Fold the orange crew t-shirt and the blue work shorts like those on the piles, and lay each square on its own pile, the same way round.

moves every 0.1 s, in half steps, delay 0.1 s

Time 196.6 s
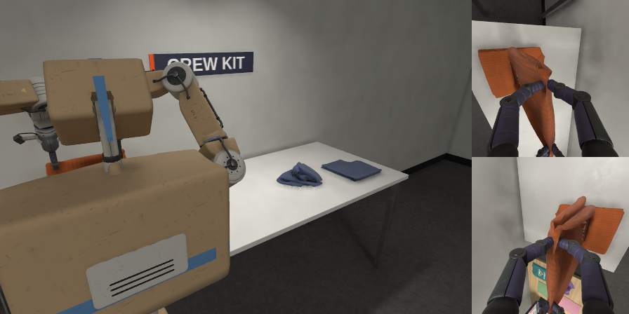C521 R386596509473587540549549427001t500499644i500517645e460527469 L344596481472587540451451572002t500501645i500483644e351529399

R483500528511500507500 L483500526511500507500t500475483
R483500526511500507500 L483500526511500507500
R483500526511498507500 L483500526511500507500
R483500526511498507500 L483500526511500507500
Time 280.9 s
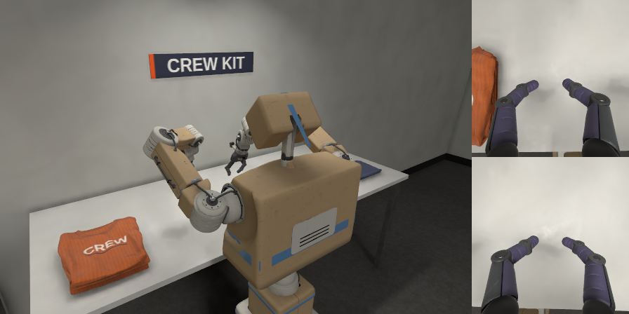C521 R500655592477591535583500555039t500472646i500527647e566577560 L440655552476591535584500555040t500529646i500472647e439577475

B500418500
B500420500
B499418500
B499419500
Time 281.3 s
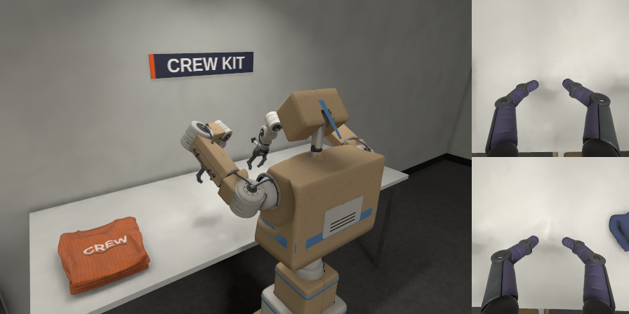C521 R528655610477591535583500555039t500472646i500527647e593577578 L468655571476591535584500555040t500529646i500472647e466577493

B500419500
B500420500
B500421501
B499420501
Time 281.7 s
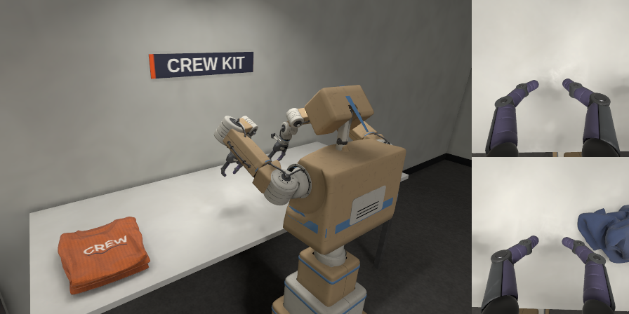C521 R556655628477591535583500555039t500472646i500527647e621577597 L496655589476591535584500555040t500529646i500472647e494577512

B499422500
B499423500
B500424500
B500427500
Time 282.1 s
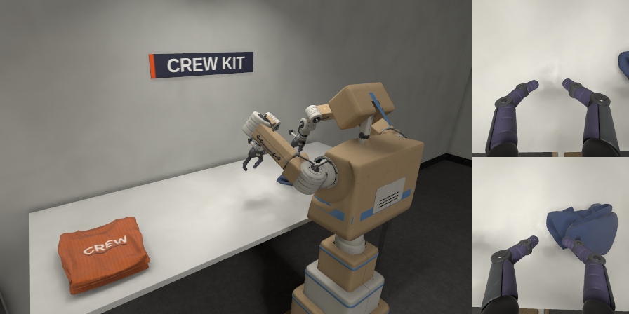C521 R583655646477591535583500555039t500472646i500527647e648577615 L523655606476591535583500555040t500529646i500472647e521577529

B500429500
B499430500
B499432500
B500433500
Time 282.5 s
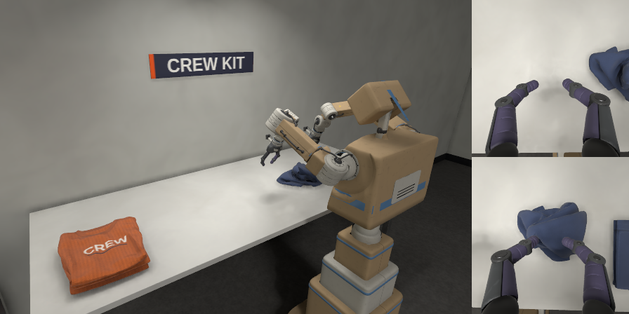C521 R607655662477591535583500555039t500472646i500527647e672577631 L547655622476591535583500555040t500529646i500472647e546577546

B500436500
B500439500
B499443500
B499445500
